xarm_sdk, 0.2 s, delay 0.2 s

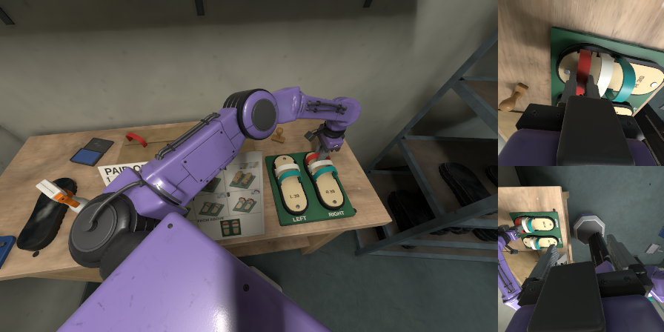R 420 -260 449, 0 0 -100, -62 -78 0, 94. L 635 59 81, -1 0 -100, -74 -67 1, 19. Base. Head 34 55. Camera 110 40 649, 47 32 -82, 56 -83 0
right.set_servo_cartesian([420.2, -260.1, 449.3, 179.9, 0.1, -38.4])
right.set_gripper_position(850)
left.set_servo_cartesian([635.3, 58.9, 81.4, 179.7, 0.1, -47.8])
left.set_gripper_position(172)
base.move(0.0, 0.0, 0.0)
head.move(34.0, 55.3)

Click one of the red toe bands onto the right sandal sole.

right.set_servo_cartesian([420.0, -259.9, 449.4, 179.9, 0.1, -38.4])
left.set_servo_cartesian([635.6, 58.8, 71.2, 179.7, 0.2, -47.8])
left.set_gripper_position(1)
head.move(34.0, 55.2)
